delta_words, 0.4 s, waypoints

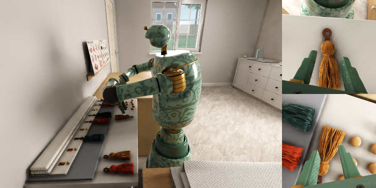R -182 503 1156, -20 94 28, 83 1 56, 34. L -129 500 923, 35 94 -5, -14 0 -99, 43. Base. Camera 1350, 0 37 93, 100 1 0

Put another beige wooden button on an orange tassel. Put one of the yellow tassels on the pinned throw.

R right 54 down 16 near 10 cw 17 L right 18 down 8 near 2 ccw 16 B500500500
